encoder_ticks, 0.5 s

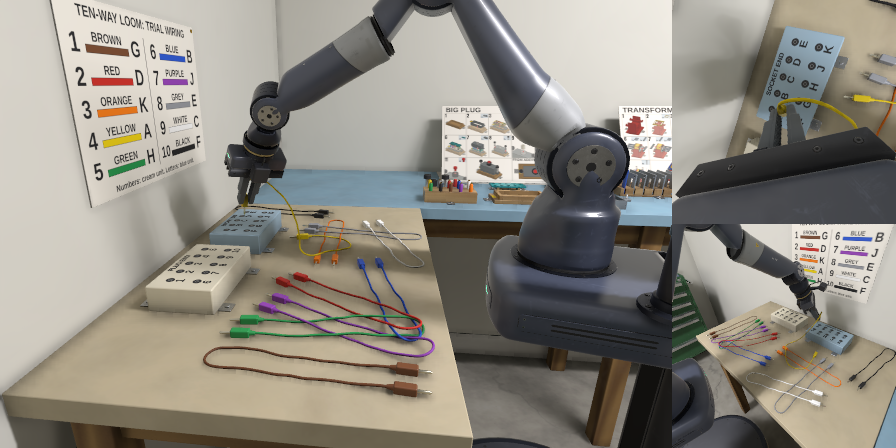R joints -8 47 73 -28 38 69, 679 20 119, 45 -23 -86, -65 -75 -14, 11. Torso joints 534. Base. Camera 193 771 349, 33 -89 -32, -94 -35 -1
1959,2577,2875,1730,2485,2838,11,534,0,0,2048

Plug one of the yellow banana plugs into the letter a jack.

1915,2656,2817,1555,2486,2889,0,535,0,0,2048
